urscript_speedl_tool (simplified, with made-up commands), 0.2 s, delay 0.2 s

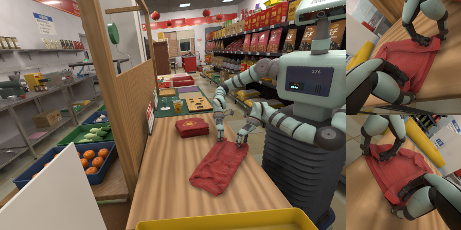R 221 499 807, -1 100 -5, -26 -5 -96, 21, tips 13 23 105, 18 57 106, 3 56 105. L 313 499 735, -4 100 -3, 86 5 51, 24, tips 13 -21 105, 18 -58 106, 4 -58 105. Base. Camera 1333, -4 37 93, 99 10 0

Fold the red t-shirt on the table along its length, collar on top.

right: speedl(in_tool([0.004, 0.000, -0.001, 0.04, 0.00, 0.00]), a=5)
right: rq_move(236)
right: set_thumb([0.001, 0.012, 0.000])
right: set_index([0.001, -0.018, 0.001])
right: set_middle([0.000, -0.014, 0.000])
left: speedl(in_tool([0.002, -0.002, -0.002, -0.04, 0.03, 0.00]), a=5)
left: rq_move(234)
left: set_thumb([-0.005, -0.019, 0.000])
left: set_index([0.000, 0.012, 0.001])
left: set_middle([0.000, 0.014, 0.000])
set_base([0.000, 0.000, 0.00])
